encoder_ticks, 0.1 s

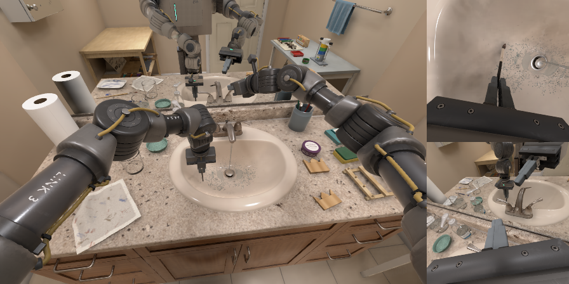R joints 78 24 -66 63 -37 -14 -104, 833 -137 1088, 75 47 -47, 53 -85 0, 0. L joints 87 -11 -122 52 -62 12 -21, 606 4 836, 7 0 -100, 4 -100 0, 5. Torso joints 763. Base. Head -5 44. Camera 132 -8 1462, 71 -6 -70, -8 -100 0
2930,2323,1296,2759,1628,1894,863,0,3036,1928,664,2635,1348,2189,1815,5,763,0,0,2048,1996,2554

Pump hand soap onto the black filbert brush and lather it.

2930,2324,1297,2760,1628,1894,863,0,3044,1959,669,2753,1364,2138,1887,0,763,0,0,2048,1997,2554
